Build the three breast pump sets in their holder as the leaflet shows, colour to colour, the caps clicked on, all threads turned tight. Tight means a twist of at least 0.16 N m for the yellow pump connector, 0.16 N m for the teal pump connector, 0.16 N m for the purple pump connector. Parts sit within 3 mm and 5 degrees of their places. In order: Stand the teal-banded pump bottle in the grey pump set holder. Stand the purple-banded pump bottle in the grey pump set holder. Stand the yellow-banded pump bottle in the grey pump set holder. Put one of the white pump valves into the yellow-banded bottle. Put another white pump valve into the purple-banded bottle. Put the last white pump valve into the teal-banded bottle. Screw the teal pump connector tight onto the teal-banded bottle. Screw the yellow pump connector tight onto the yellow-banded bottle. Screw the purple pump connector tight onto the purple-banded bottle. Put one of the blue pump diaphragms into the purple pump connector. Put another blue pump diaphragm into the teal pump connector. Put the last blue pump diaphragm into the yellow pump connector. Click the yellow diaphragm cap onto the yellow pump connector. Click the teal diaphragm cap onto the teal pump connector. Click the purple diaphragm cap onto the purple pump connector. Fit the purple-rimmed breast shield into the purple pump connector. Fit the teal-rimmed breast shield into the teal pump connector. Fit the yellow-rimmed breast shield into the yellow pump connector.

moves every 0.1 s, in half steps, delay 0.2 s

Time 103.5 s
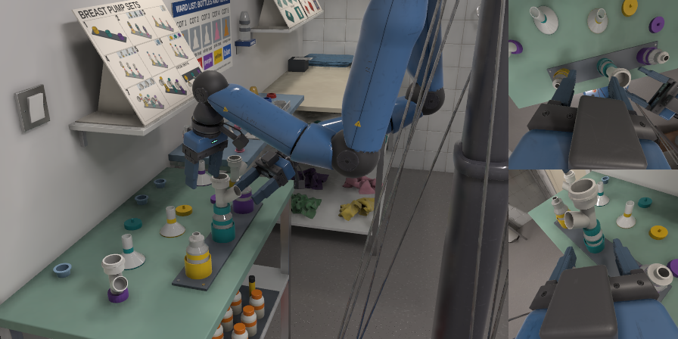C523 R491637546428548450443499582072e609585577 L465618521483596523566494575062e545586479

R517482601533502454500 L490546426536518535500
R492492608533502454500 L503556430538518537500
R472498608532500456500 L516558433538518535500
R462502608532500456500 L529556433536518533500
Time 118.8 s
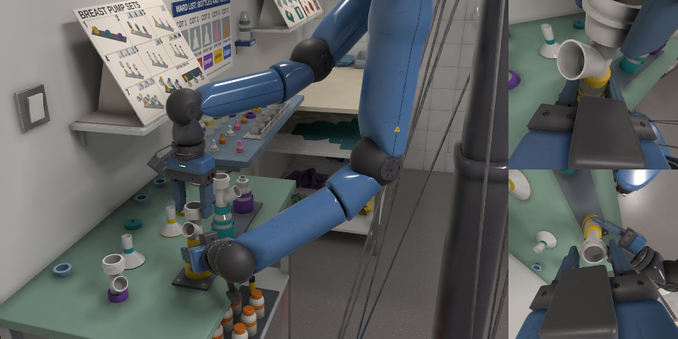C523 R464625496501600500588499453057e530553538 L463649498458539582589500546048e554587472

R500500498500424500500
R500500498500422500500
R500500500500426500460
R500500500500442500460
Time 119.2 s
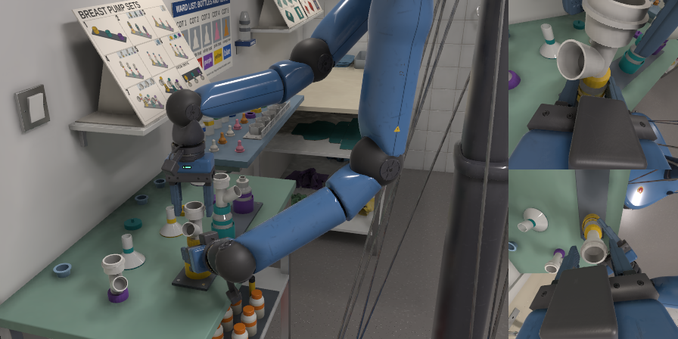C523 R464626496501600500600499497057e530553538 L463649498458539582589500546048e554587472

R500500500500460500460
R500498500500480500500
R500498500500494500460
R498498500500500500490
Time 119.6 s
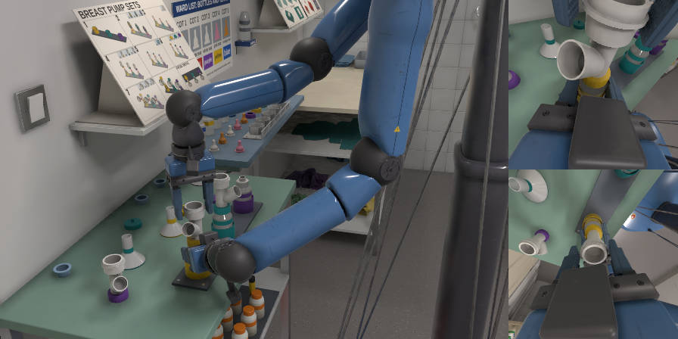C523 R464626496501600500591499541050e529552538 L463649498458539582589500546048e554587472

R498498500500500500490
R500498500498500502490
hold
hold
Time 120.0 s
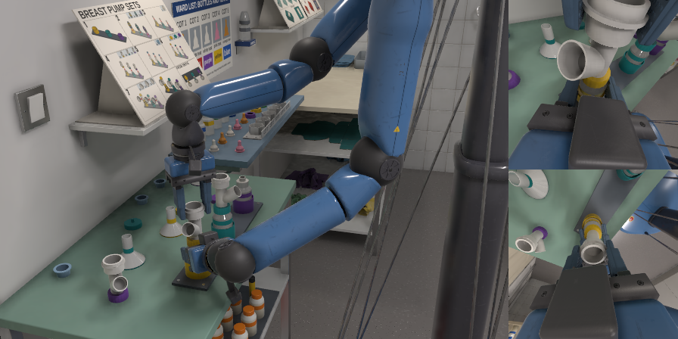C523 R464626496501600500590499543046e529552538 L463649498458539582589500546048e554587472

R498498498500500500500
hold
hold
hold
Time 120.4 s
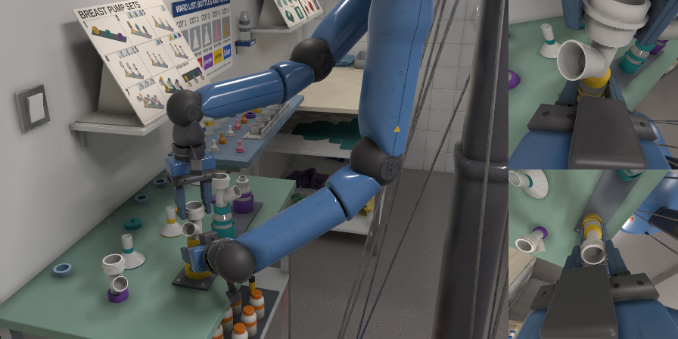C523 R464626496501600500590499543046e530552538 L463649498458539582589500546048e554587472

R500498500498524502500
R498496500500550502500
R498496500500568500500
R498494500500580500500
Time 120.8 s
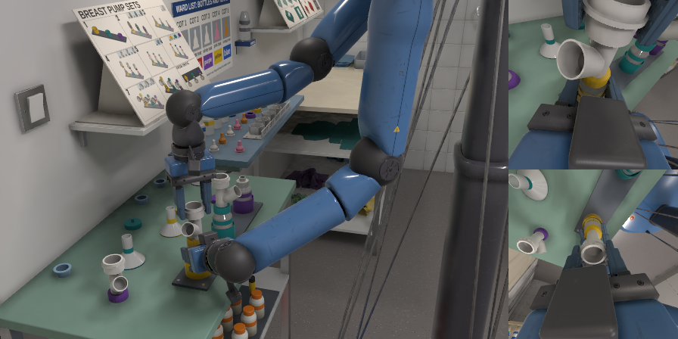C523 R464626496501600500593499536046e530553538 L463649498458539582589500546048e554587472

R500494500500584500500
R500494500500580500500
R500494500500566500500
R500494500500548500500
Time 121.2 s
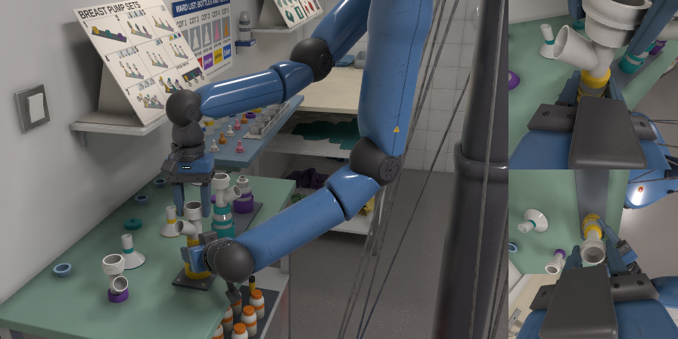C523 R464626496501600500598499480046e530553538 L463649498458539582589500545048e553587472

R500496500500530500500
R500496500
hold
hold
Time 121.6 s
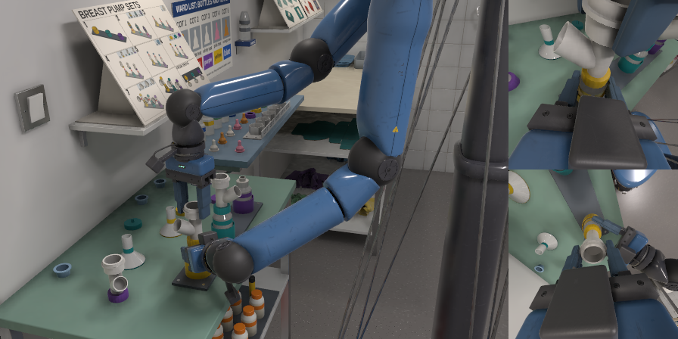C523 R464625496501600500585499447047e530553538 L463649498459539583590500544048e553587472

L500500500500500500500
hold
hold
hold
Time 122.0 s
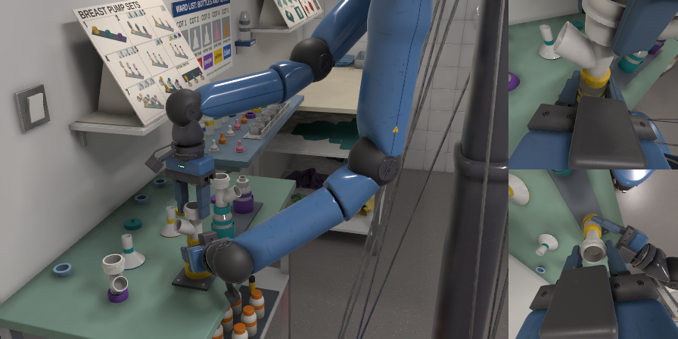C523 R464625496501600500584499446046e530553538 L463649498459539583590500544048e553587472

L500500500500498500524
hold
hold
hold
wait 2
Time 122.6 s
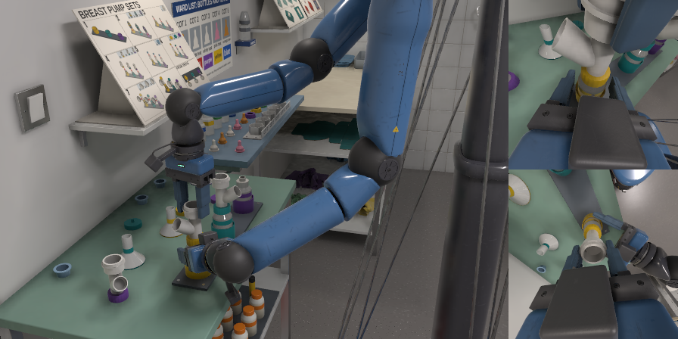C523 R463625496501600500584499446046e530553538 L463649499459539583590500544072e553587472

R502500502500490500500
R500500500500464500500
R500500500500438500500
R500498500500420500500
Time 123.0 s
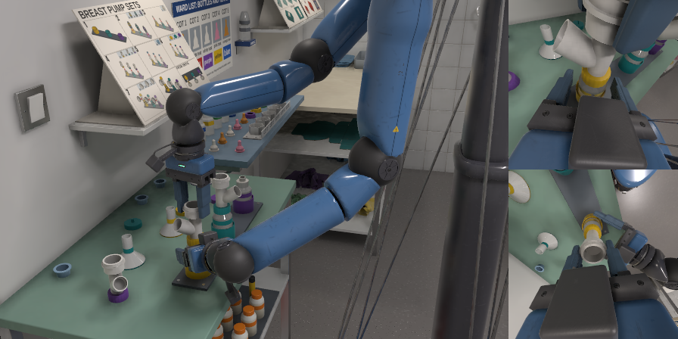C523 R464625496501600500588499452046e530553539 L463649498459539582589500545072e553587472

R502498500500408500500
R500498500500402500500
R500500500500402500500
R500500500500404500500
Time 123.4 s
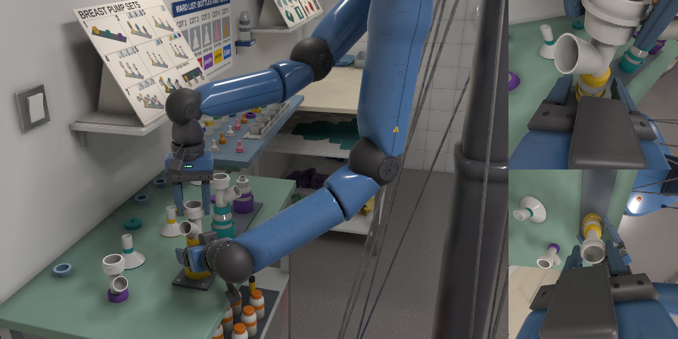C523 R464625496501600500599499514046e530552538 L463649498459539582589500545072e553587472

R502500500498404500500
R502498500498402500500
R500498500500402500500
R500498498500404500500
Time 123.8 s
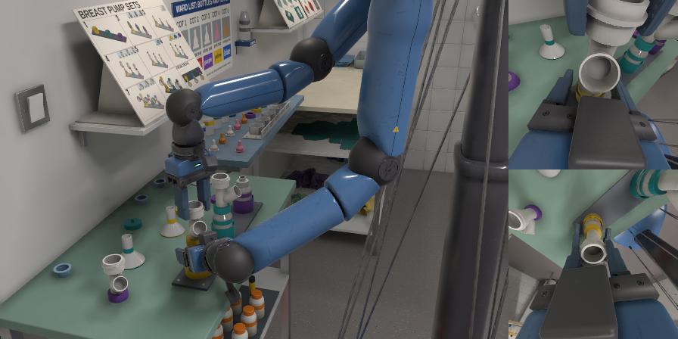C523 R464625496501600500563499578046e530552538 L463649498459539582589500545072e553587472

R500500500498414500500
R502500500498432500500
R500498498498454500500
R500498498500478500500
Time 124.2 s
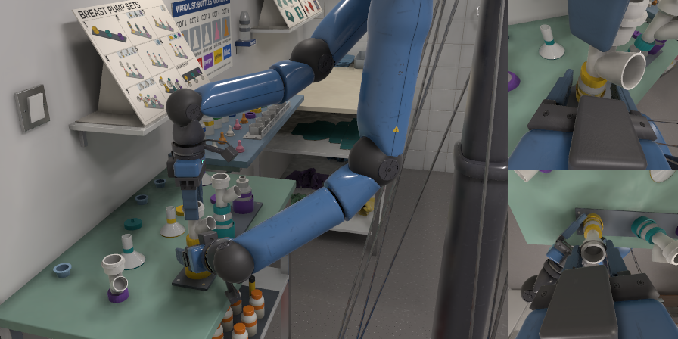C523 R464625496501600501500499600046e530553538 L463649498459539582589500545072e553587472

hold
hold
R502500500498508500500
R502500500498512500500
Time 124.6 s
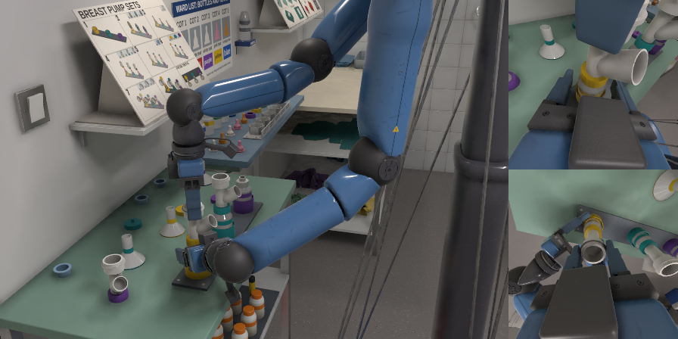C523 R464625496500600501485499599046e530553538 L463649498459539582589500545072e553587472

R500500500498508500500
hold
hold
R500498498500500500516
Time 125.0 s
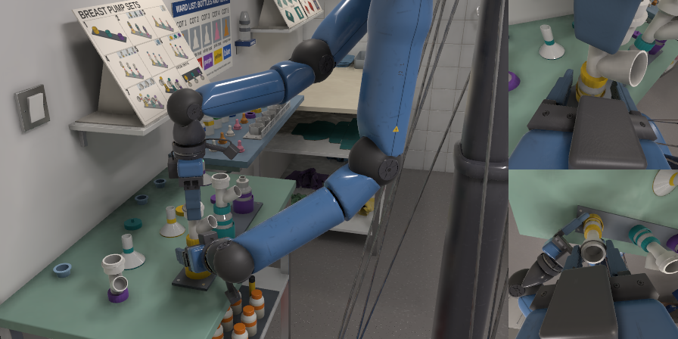C523 R464625496500600501490499600046e530553538 L463649499459539582589500545072e553587472

hold
hold
hold
hold
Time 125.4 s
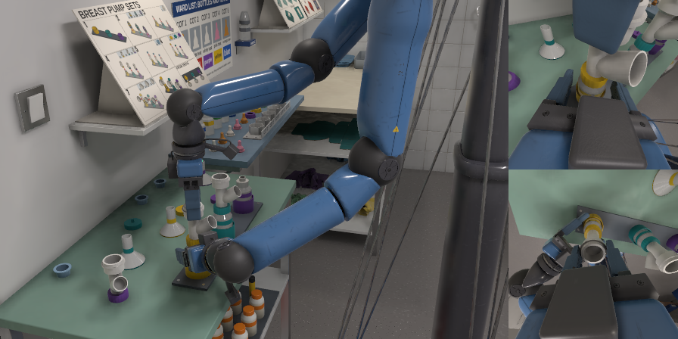C523 R464625496500600501490499600055e530553538 L463649498459539582589500545072e553587472

hold
hold
hold
R502476502 L511490483500498500500
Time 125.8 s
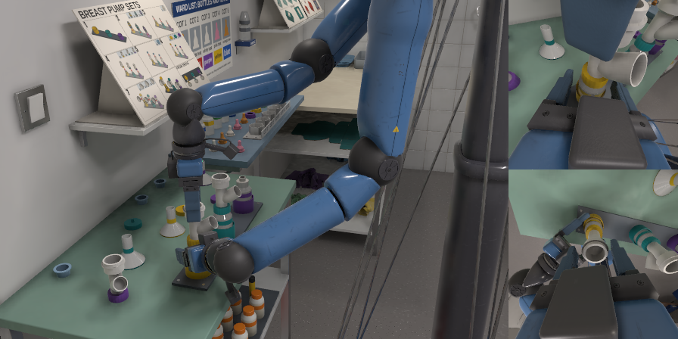C523 R464625496500600501490499600062e530553538 L463649498459539582589500545072e553587472

R503454505 L520478467500496500500
R511456522500502508500 L524472460
R517468541500506518500 L526470458
R521474553501506522510 L528470457
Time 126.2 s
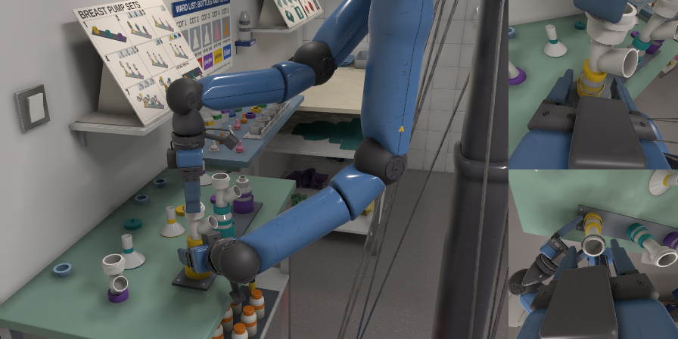C523 R464618497499600500490499600062e531555539 L465646494457539582589500546072e556587473

R526480566501506526500 L530470457501498484500
R536492582503508532500 L533468454500496463496
R542498591503512542500 L521464463501490447500
R545498595505514550500 L499462476498484435500
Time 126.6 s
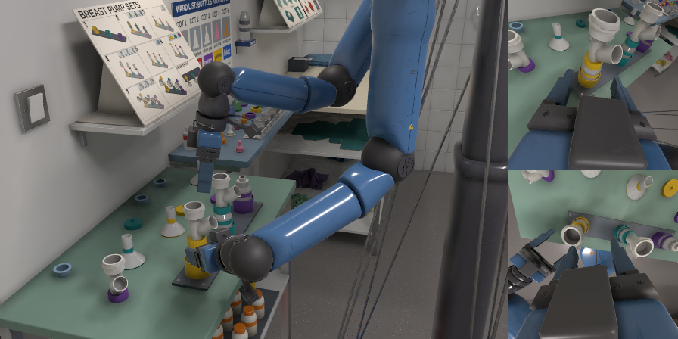C523 R470613510480598502495498600062e545570548 L472639483460543581588492547072e559587474

R547502596505514550500 L474454485494480432500
R549510596502512549500 L455444489492478434500
R549520594503510544500 L445446491491472437500
R546528592502510540500 L443454494485466440500
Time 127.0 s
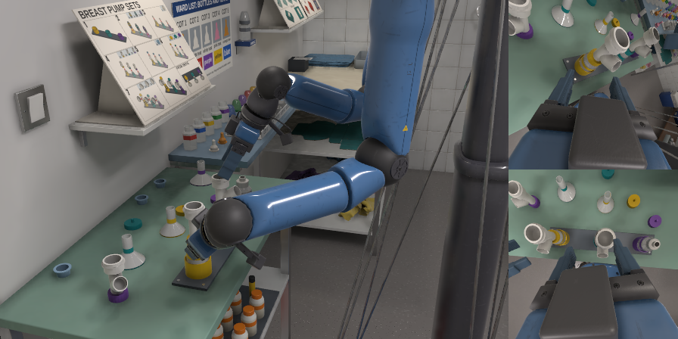C523 R480613530447585508507495600072e572584565 L470630478475561575568456559068e556587472

R543538587502510538500 L444464496482460443500
R542548583502510536500 L444472496480458443500
R541558577503508534500 L446482497479454447500
R536566572503508532500 L447492499476448456500
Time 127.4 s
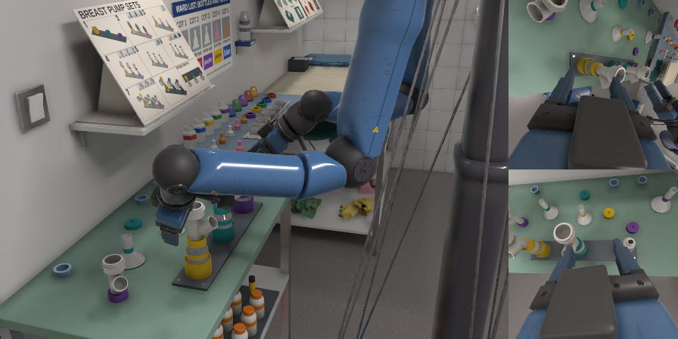C523 R491620550425565514516497599072e599586583 L457620477489579561524443579068e541585467

R527570568502508530500 L443500500473444461500
R517566562502506528500 L437506501470444465500
R504554546500504520500 L433514502469440470500
R487536525 L435520502470438476500
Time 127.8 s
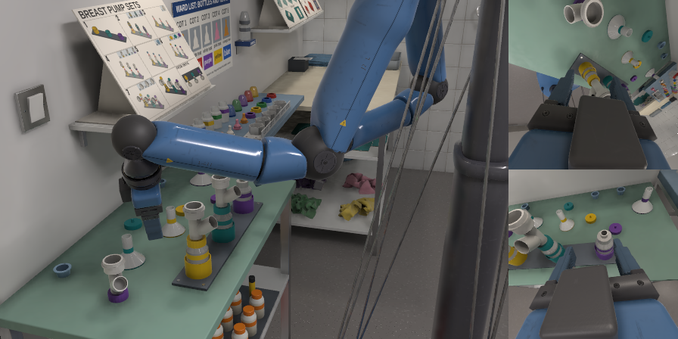C523 R498635566413545520522499597072e614582591 L444619477497591541473460588068e525581467

R482518510 L439526501470436482500
L447532499468436486500
R500500500 L455542499469438490500
L463552500472444496500
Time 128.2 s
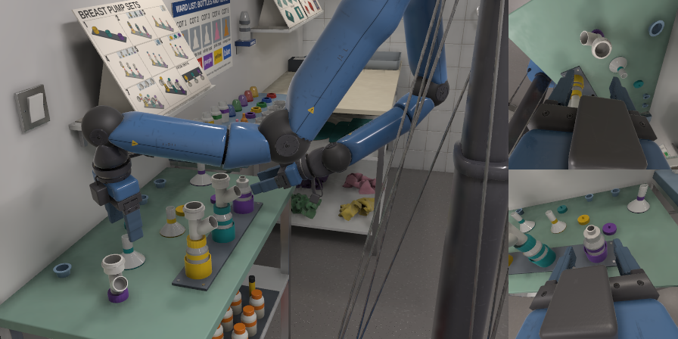C523 R496642571411539521523500597072e614583588 L430624477501599517429489570068e511574471

L473552500482460500500
L488542501
L496526499
L500510498500500502500
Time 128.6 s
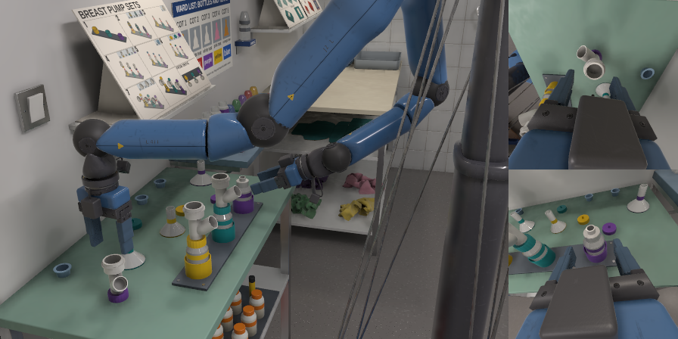C523 R496642571411539521523501597072e614583587 L423635478501600500409501542068e502567475

hold
hold
hold
hold
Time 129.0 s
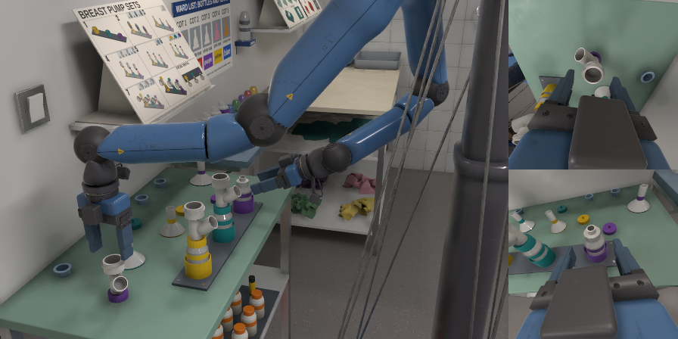C523 R496642571411539521523500597072e614583587 L423637477500600500409501541068e501567475

hold
R500500500 L500518500
L500534502500500500460
L500536502500500500460
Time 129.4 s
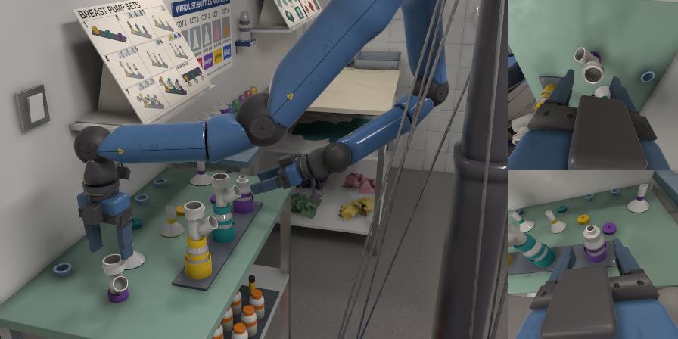C523 R496642571411539521523500597072e614583587 L423638478500600500409500542068e501567475

L500530500500500500460
L500516500500500500460
L500504500500500500460
L502500500500500500490
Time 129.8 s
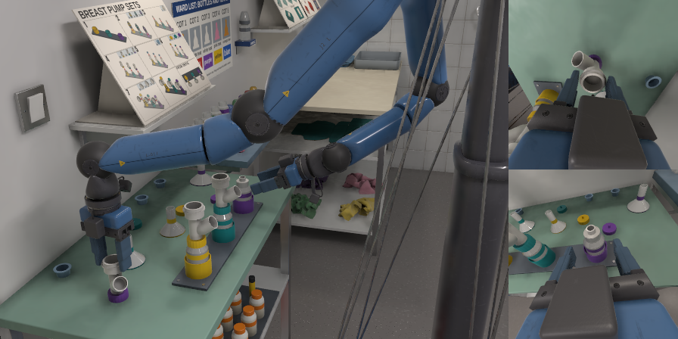C523 R496642571411539521523500597072e614583587 L423645478501600500409501542047e499565475

L502500500500500500490
L500500500500500500490
hold
hold
hold
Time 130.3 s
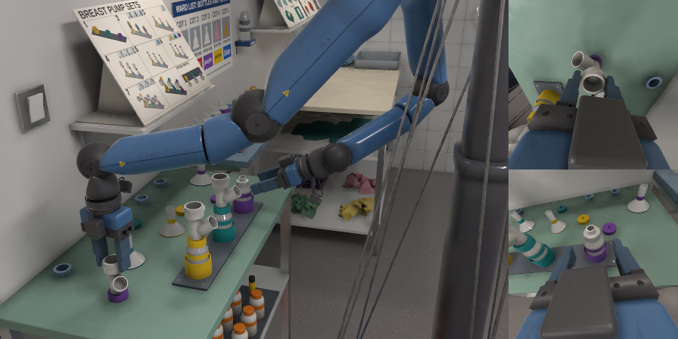C523 R496642571411539521523500597072e614583587 L423645478501600500409501542046e499565475

hold
R500502502501498487500 L500478502
R503506505502496473500 L503454505
R506508507503496465500 L513444522
R506508507504494460500 L522446538
R507508505502488461500 L531452551
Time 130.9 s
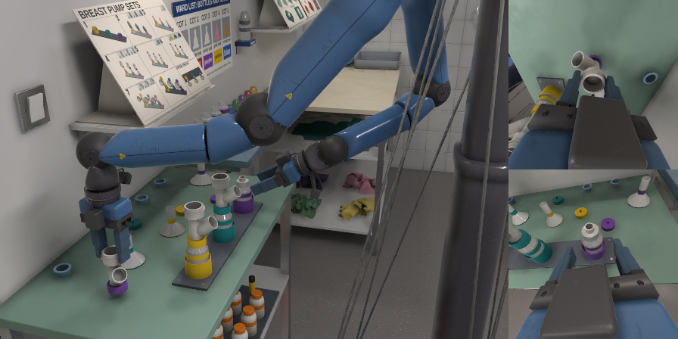C523 R497643572416551520522497598072e615583587 L423639479500600500409500541046e501567476

R507508503493480465500 L537462560500496500500
R505506503487472470500 L541470567500494500500
R504504501484466483500 L544472570
R502502500481464496500 L546470572502496500500
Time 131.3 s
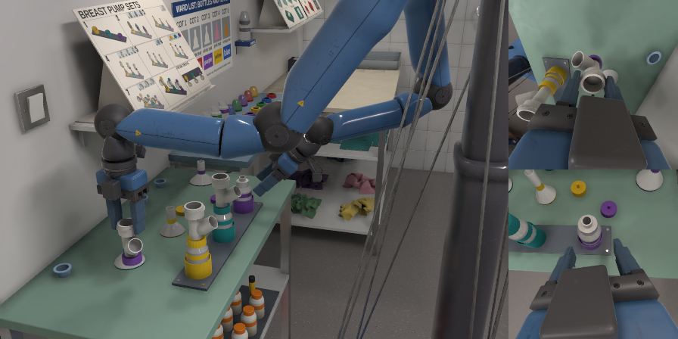C523 R498645573432573510509495599072e614583582 L431629491500600500408500540046e509572480

R500496498480468510500 L546470572502494498500
R496492499483472526500 L544472570500494498500
R495492503489478535500 L539474569500494500500
R493490506496490540500 L538474572
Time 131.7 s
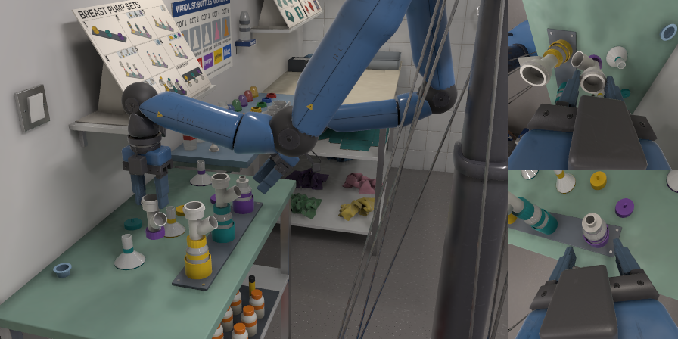C523 R498645573432571483484508598072e615583574 L441623506500600500407501536046e516576485

R493490506500498541500 L536474572500496500500
R497492507501500535500 L533472579500494498500
R497494507502500528500 L533470589
R497496505502500518500 L533472595502496500500
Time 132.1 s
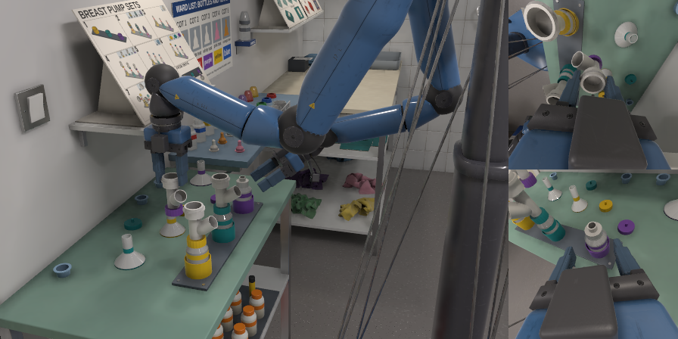C523 R497643575416548476475504597072e617583570 L450617522500600499406500533046e520577490

L533474597502496500500
L537476596500496500500
R502498498 L544480593500496500500
L559488584502494500500
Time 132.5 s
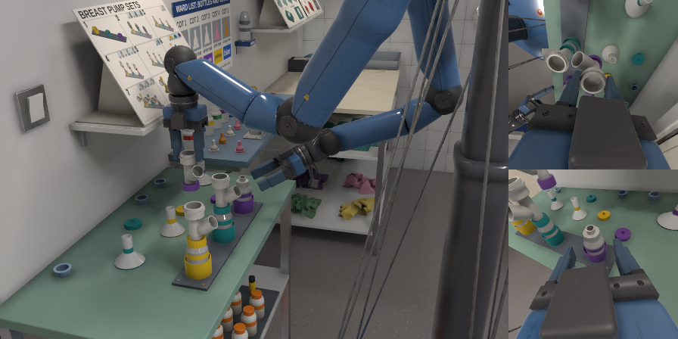C523 R496642576411539477475500597072e616583568 L458611544501600499405501530046e520575499

L573500572502492500500
L580512559500492500500
L579522546500494500500
L558530533502496500500
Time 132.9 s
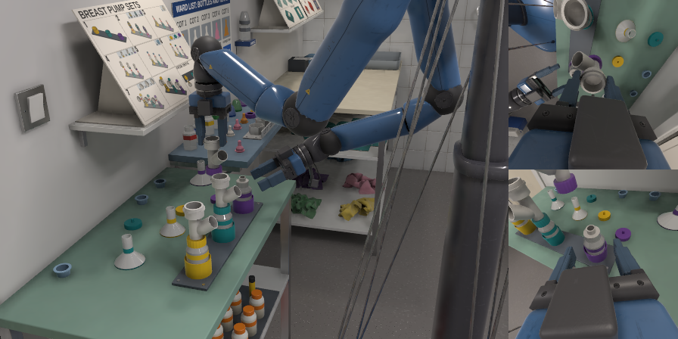C523 R496642576411539477475500597072e617583569 L472609561500600500403501525046e524574507

L528532517
L509524504500498498500
L502510500
hold
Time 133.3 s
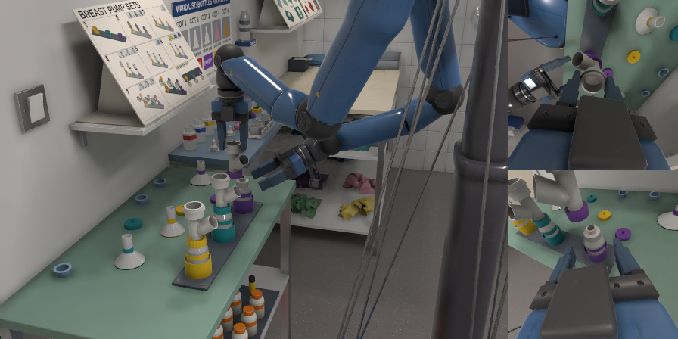C523 R496642575411539477475500597072e617583568 L483616567501600500402501522046e531576507

hold
hold
hold
R498502500
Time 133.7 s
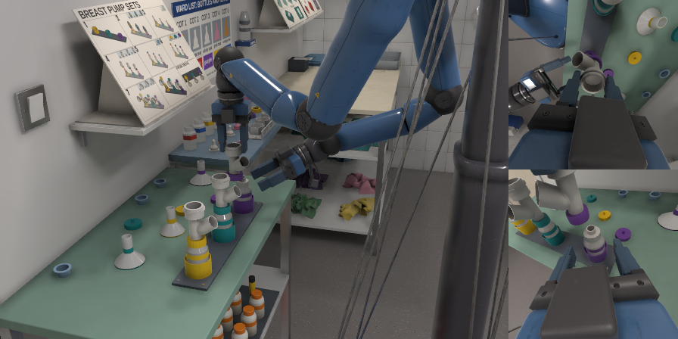C523 R496642575411539477475500597072e617583569 L483617567501600500402501522046e531576507

R485510497
R472516494
R463522491
R461524492500502500460
